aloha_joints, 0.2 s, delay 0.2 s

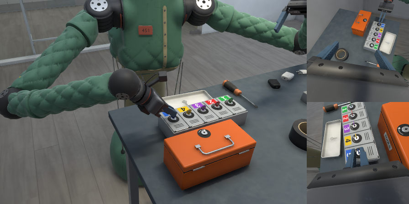R joints 56 44 -50 116 -76 75 -39, 658 -56 97, -15 73 -67, 98 20 0, 13. L joints 45 65 -6 125 -78 84 -21, 621 356 332, 45 -62 -65, -88 -41 -23, 110. Torso joints 513. Camera 1327 -270 606, -81 18 -56, 22 98 1
[0.780, 1.135, -0.104, 2.178, -1.364, 1.463, -0.359, 1.00, 0.980, 0.764, -0.870, 2.031, -1.325, 1.310, -0.675, 0.12, 0.513]

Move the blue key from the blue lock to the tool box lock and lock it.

[0.779, 1.135, -0.104, 2.179, -1.364, 1.463, -0.358, 1.00, 0.964, 0.758, -0.879, 2.034, -1.346, 1.294, -0.681, 0.12, 0.513]
